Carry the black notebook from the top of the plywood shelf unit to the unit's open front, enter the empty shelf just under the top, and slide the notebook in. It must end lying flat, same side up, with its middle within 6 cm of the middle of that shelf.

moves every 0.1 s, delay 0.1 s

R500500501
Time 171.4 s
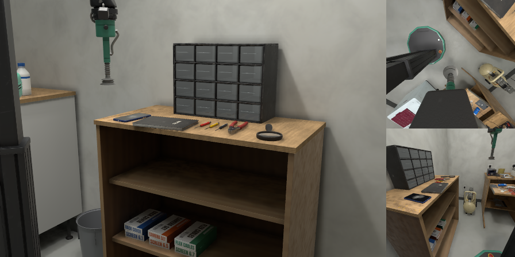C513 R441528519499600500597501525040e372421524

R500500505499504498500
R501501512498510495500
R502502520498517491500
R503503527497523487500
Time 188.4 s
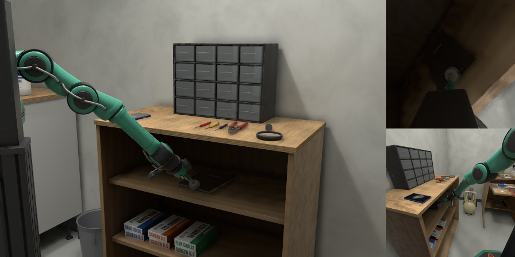C513 R503637607543565563531555422040e415542546

hold
R499500500
hold
hold
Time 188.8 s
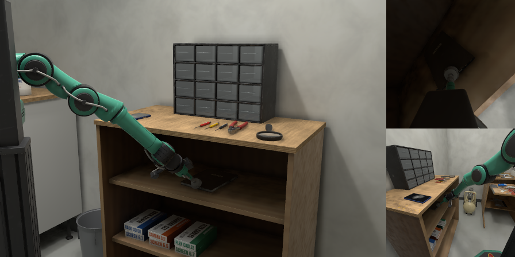C513 R504637608543565563531555422040e415543547

hold
R494497492
R488494482
R481490473499500501500
R474489467498500502500
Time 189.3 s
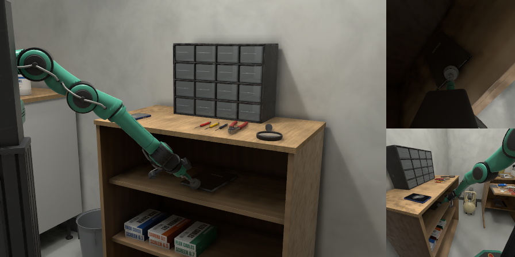C513 R502636604544565563531555422040e414539545

R471488462497500502500
R470488459497499502500
R470487459497499502500
R470488459497499502500
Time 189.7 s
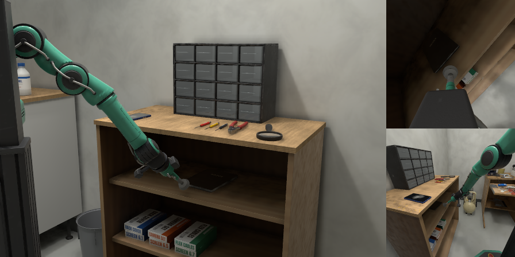C513 R490631588542567560530553420040e410524538

R475490467498499502500
R481493477
R489496488499500501500
hold
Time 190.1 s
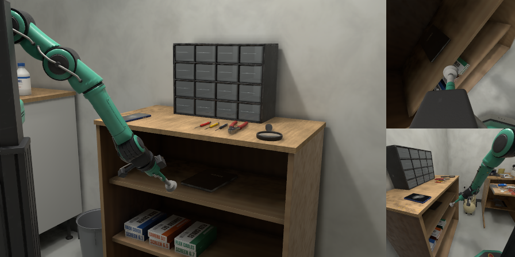C513 R480627575541570559529551419040e406513531

hold
hold
hold
hold
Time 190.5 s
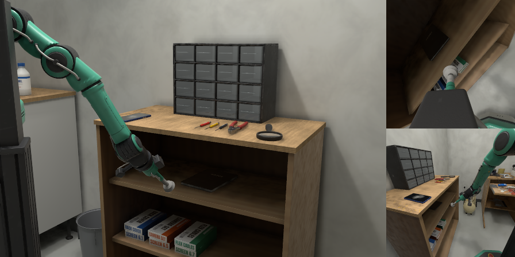C513 R479626573541570558529551419040e406512530

R499499500
R498498499
R497498499
hold
hold
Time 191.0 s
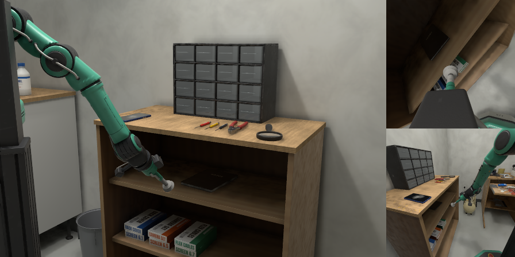C513 R478626572540570558529551419040e405512530

hold
R499499500
hold
hold
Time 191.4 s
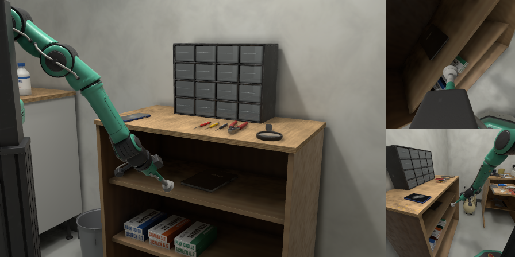C513 R478626572540570558529551419040e405512530

hold
hold
hold
hold
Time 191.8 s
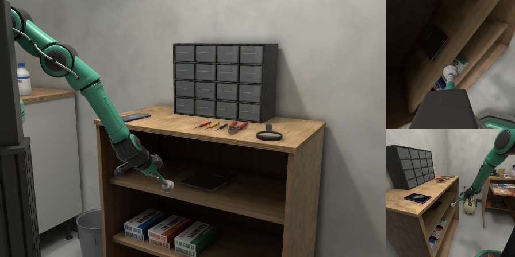C513 R478626572540570558529551419040e405512530

done
